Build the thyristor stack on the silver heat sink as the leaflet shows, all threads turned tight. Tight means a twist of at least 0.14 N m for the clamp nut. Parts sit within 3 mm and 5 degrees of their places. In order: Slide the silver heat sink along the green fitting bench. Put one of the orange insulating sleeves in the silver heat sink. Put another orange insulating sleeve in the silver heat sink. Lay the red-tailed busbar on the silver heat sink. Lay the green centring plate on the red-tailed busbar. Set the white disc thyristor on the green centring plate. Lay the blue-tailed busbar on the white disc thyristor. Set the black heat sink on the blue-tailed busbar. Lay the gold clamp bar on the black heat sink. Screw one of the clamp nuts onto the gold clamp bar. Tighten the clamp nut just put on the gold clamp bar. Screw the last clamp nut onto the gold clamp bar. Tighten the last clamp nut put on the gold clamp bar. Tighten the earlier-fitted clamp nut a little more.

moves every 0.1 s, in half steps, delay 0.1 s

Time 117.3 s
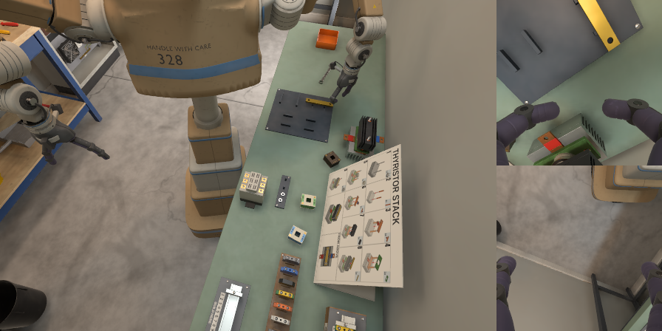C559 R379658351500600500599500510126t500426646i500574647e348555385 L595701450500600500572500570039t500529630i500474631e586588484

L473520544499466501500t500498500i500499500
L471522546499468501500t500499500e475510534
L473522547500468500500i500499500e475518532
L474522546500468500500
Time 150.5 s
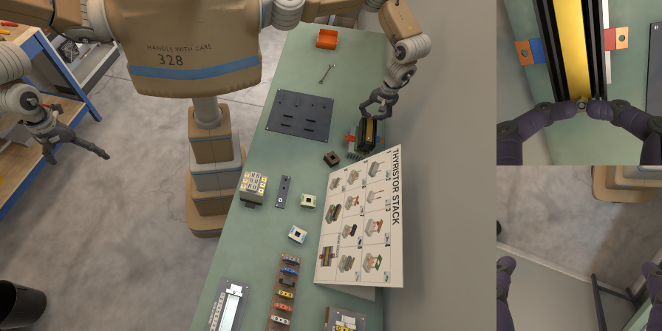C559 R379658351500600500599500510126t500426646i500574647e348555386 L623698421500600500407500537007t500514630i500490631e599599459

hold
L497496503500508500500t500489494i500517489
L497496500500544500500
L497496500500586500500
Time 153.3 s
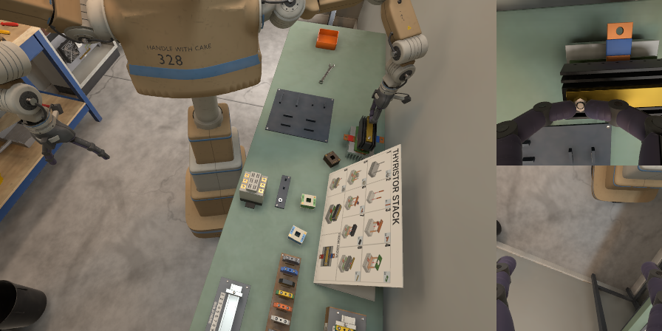C559 R379658351500600500599500510126t500426646i500574647e348555386 L623699421500600500451500413007t500513630i500489631e599592455

L499496499500568500500t500497499i500505498
L497496500500528500500t500501500i500499500
Lt500503500i500497500
L497498500t500506500i500494500
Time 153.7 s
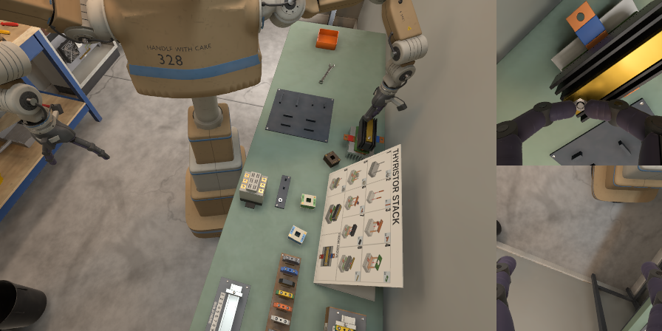C559 R379658351500600500599500510126t500426646i500574647e348555386 L623699421500600501420501440007t500513630i500489632e599591454

Li500492500
Li500494499
Li500497499
hold
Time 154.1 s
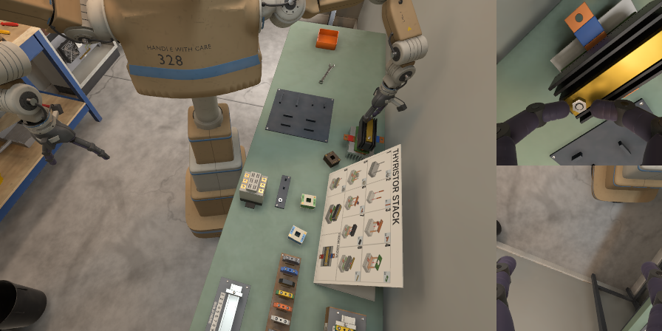C559 R379658351500600500599500510126t500426646i500574647e348555386 L623699421500600501420501440020t500519630i500483631e599591454

hold
L499496501499492499500
L499496501499456499500e500508506
L497496503500414500500
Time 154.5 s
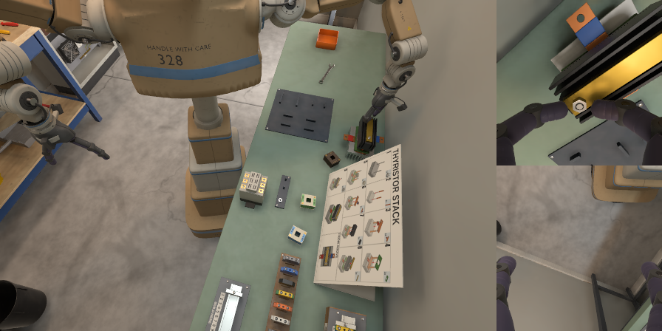C559 R379658351500600500599500510126t500426646i500574647e348555386 L623699421501600500429501430021t500519630i500482631e599592455

L497498503500394500500
L497498503500388500500
L497496500499388499500
L496496501499388499500
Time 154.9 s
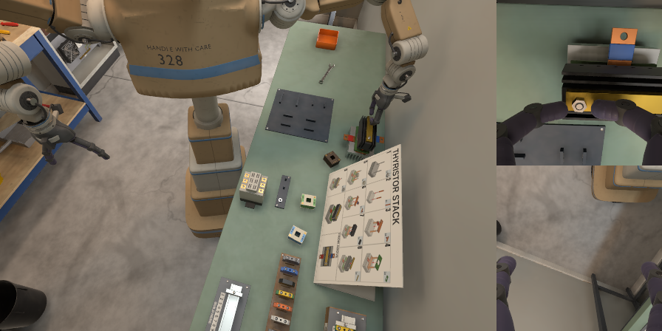C559 R379658351500600500599500510126t500426646i500574647e348555386 L623699421500600500489500401021t500519630i500482631e599593456

L497496503500388500500
L499498501500388500500e501512501
L497498500500388500500
L497496500500388500500
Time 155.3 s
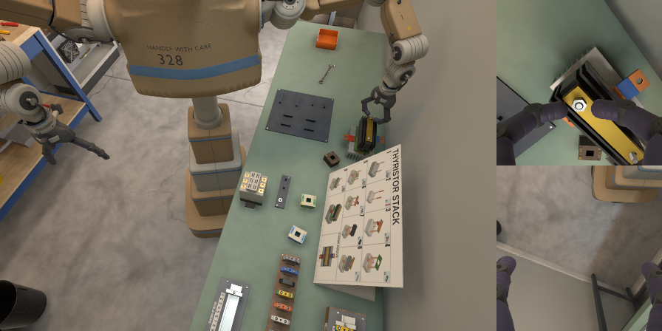C559 R379657351500600500599500510126t500426646i500574647e348555386 L623699420500600500564500423021t500519630i500482631e599594456

L497496503500388500500
L499496501500388500500
L499498501500388500500e500512503
L499498501500388500500
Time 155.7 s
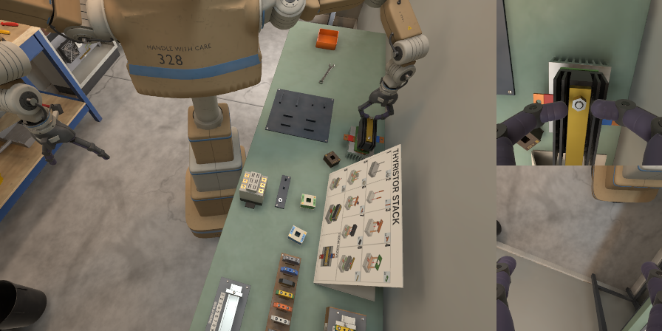C559 R379658351500600500599500510126t500426646i500574647e348555386 L623699420500600500600500502021t500519630i500482631e599595457

L499496501500388500500
L499496501501388499500
L499496501500386497500
L499496501499386499500
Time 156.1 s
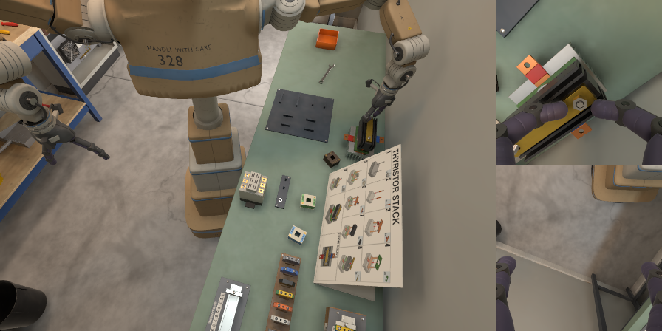C559 R379658351500600500599500510126t500426646i500574647e348555386 L623699420501600500567499574021t500519630i500482631e599596458

L498496504499388501500
L497498503500386500500
L497498503500388500500e501512504
L499496501500386500500
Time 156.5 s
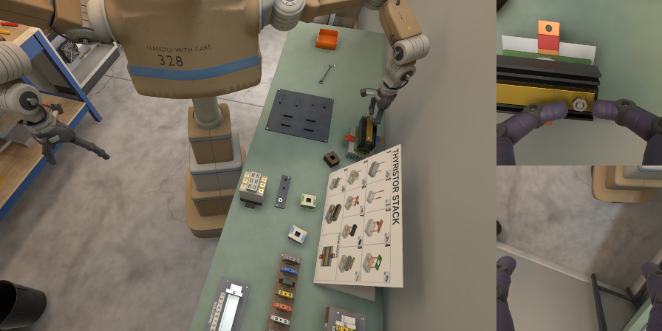C559 R379658351500600500599500510126t500426646i500574647e348555386 L623699421500600500503500600021t500519630i500482631e599597458

L500496503500388500500
L497498503500388500500
L499496501499388499500
L497496503499396499500
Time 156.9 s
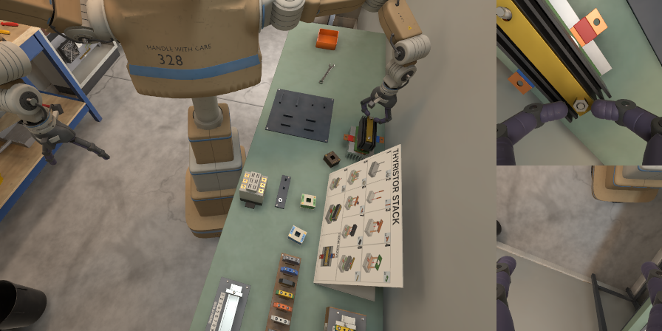C559 R379658351500600500599500510126t500426646i500574647e348555386 L623699420500600500424500565021t500519630i500482631e599599459

L497496503500432500500
L497498503500474500500
hold
hold
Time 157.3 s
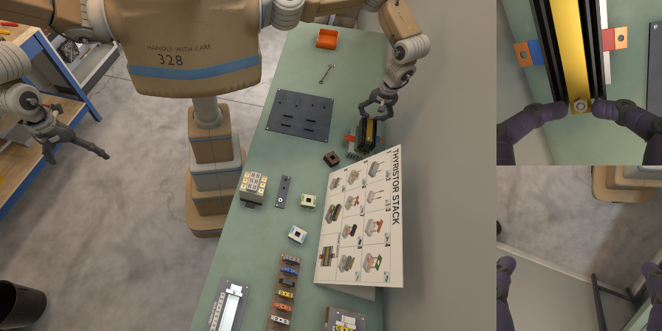C559 R379658351500600500599500510126t500426646i500574647e348555386 L623699421500600500408500539021t500519630i500482631e599599459

L499494501500500500500
Lt500494500i500505500
L497496503
Lt500494500i500505500
Lt500496500i500505500
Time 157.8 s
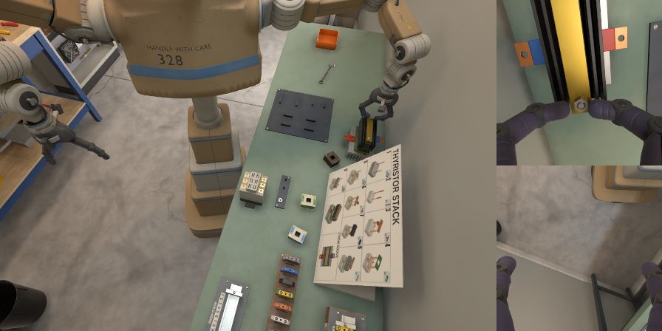C559 R379658351500600500599500510126t500426646i500574647e348555386 L623699421500600500408500539012t500514630i500485631e599599459

Lt500502500i500505500
Li500505500
Li500505500
Lt500497498i500503497
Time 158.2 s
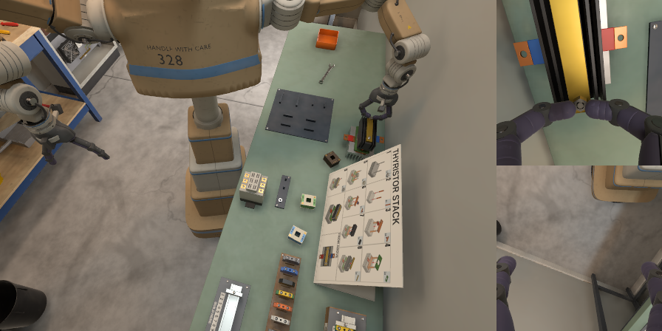C559 R379658351500600500599500510126t500426646i500574647e348555386 L623698421500600500408500539008t500514631i500490631e599599459

Lt500492496i500508494
Lt500489494i500513490
L497496503500506500500i500516489
L499496501500544500500t500489494i500517489
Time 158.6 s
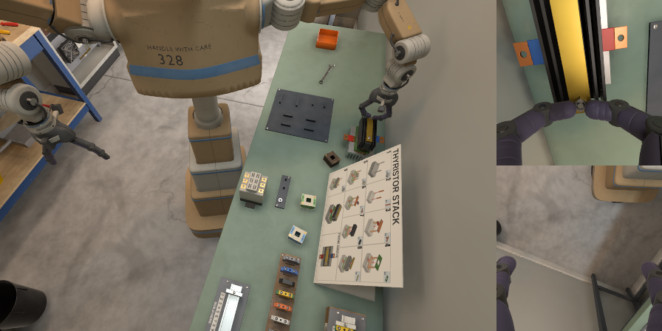C559 R379658351500600500599500510126t500426646i500574647e348555386 L623699421500600500408500539007t500513630i500489631e599599459

L499496501500586500500e502500496
L497496500500608500500
L499496501500610500500
L499496501500612500500
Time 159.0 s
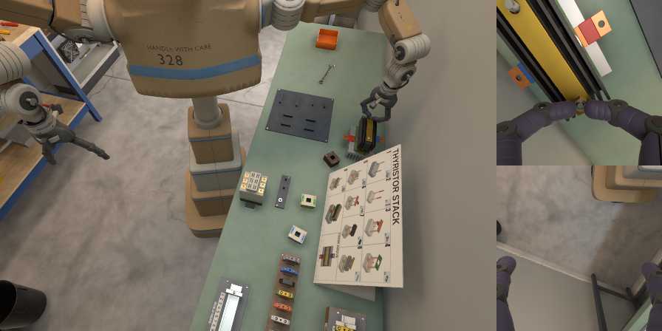C559 R379658351500600500599500510126t500426646i500574647e348555386 L623699421500600500446500584007t500513630i500489631e599598459

L499496501500612500500
L499496501500614500500e501500499
L499496501500612500500
L499496501499614501500
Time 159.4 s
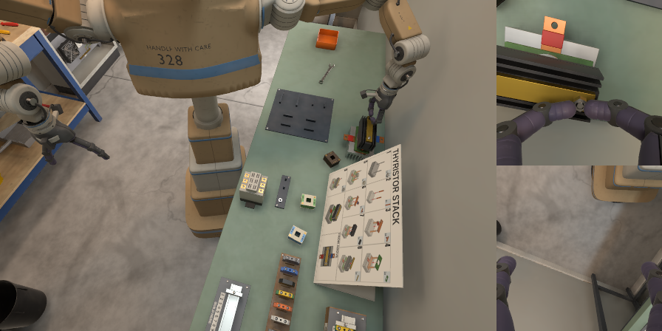C559 R379658351500600500599500510126t500426646i500574647e348555386 L623699420500600501513499599007t500513630i500489631e599597458

L499496501500612500500
L499496501500614500500
L499496501500614500500
L499498501500614500500
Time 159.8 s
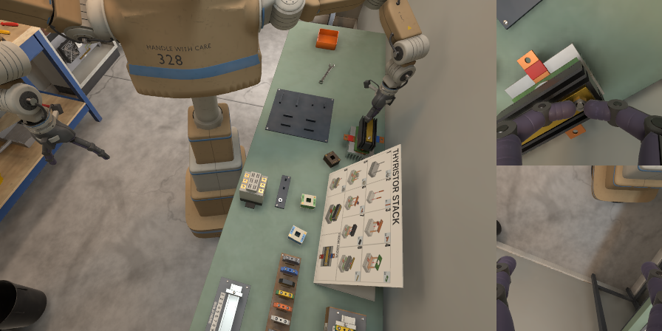C559 R379658351500600500599500510126t500426646i500574647e348555386 L623699421500600500586500551007t500512630i500489632e599596457

L499496501500612500500e500498500
L499496501500614500500
L499498501500612500500
L499498501500612500500
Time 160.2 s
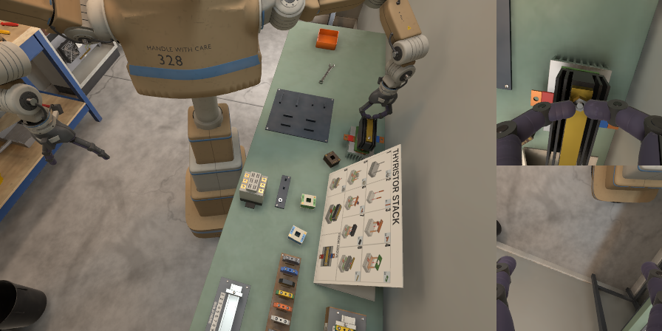C559 R379658351500600500599500510126t500426646i500574647e348555386 L623699421500600500598500482007t500512630i500489632e599595457

L499496501500612500500
L499496501499616501500
L499498501499612501500e500498500
L499496501500612500500
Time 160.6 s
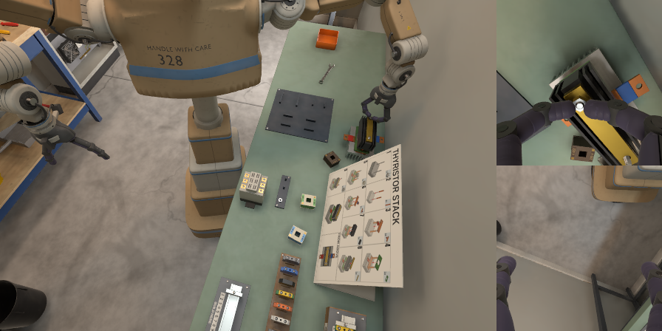C559 R379658351500600500599500510126t500426646i500574647e348555386 L623699421500600500546500411007t500512630i500489632e599593456

L499496501500612500500
L499498501500612500500
L499498501500612500500
L499496501500614500500e502502496
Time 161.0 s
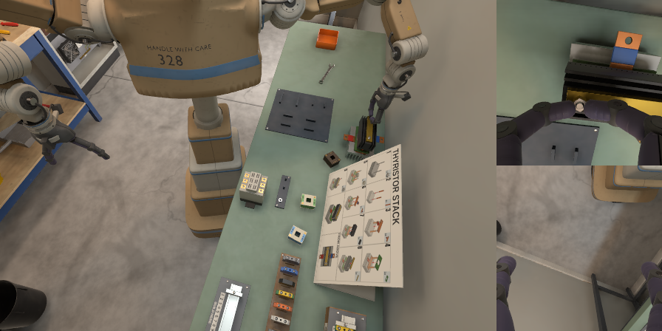C559 R379658351500600500599500510126t500426646i500574647e348555386 L623699421500600500469500405007t500512630i500489632e599592455

L499496501500606500500t500492495i500514491
L499498501500568500500t500497498i500505497
L499496501500528500500t500501500i500499500
Lt500503500i500497500
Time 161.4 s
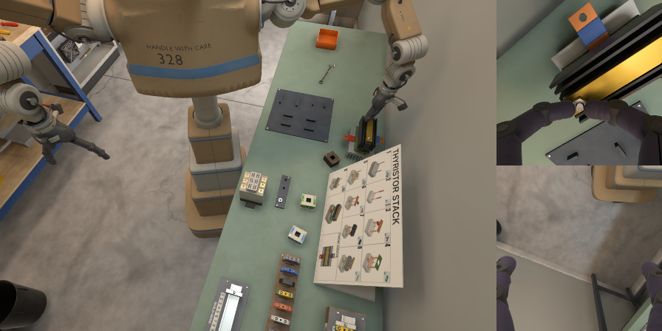C559 R379658351500600500599500510126t500426646i500574647e348555385 L623699421500600500420500439007t500512630i500489632e599592455

Lt500506500i500494500
L497498503t500506500i500492500
Li500495499
hold
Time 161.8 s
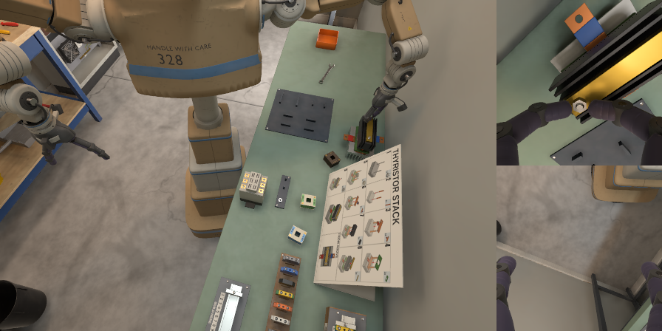C559 R379658351500600500599500510126t500426646i500574647e348555385 L623699421500600500420500440017t500518630i500484632e599592455

hold
hold
L497496503500492500500
L497496503500454500500
L497496503499412499500
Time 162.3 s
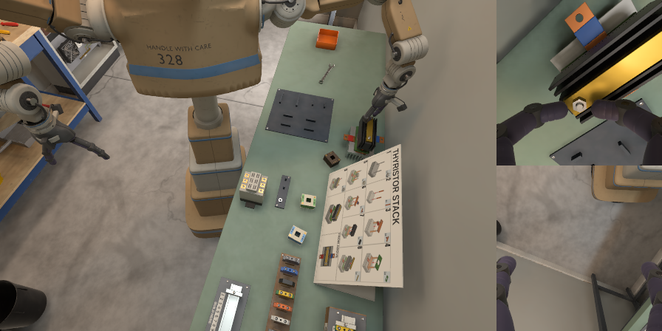C559 R379658351500600500599500510126t500426646i500574647e348555386 L623699421500600500424500435021t500519630i500482631e599592455

L499498501499390499500
L497498500499382499500
L496498501500380500500
L497496500500382500500
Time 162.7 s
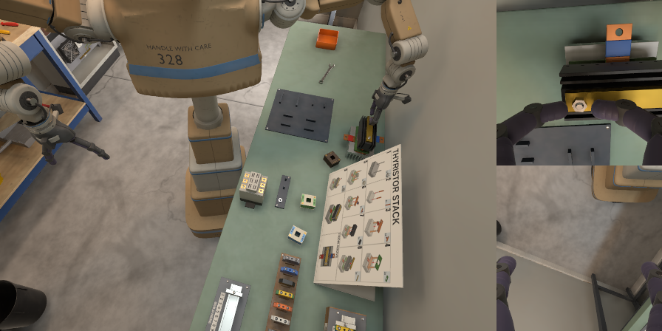C559 R379658351500600500599500510126t500426646i500574647e348555386 L623699421500600500491500400021t500519630i500482631e599593456

L499496501500382500500e500510506
L499496501500384500500
L497496503500382500500
L496496501501384499500
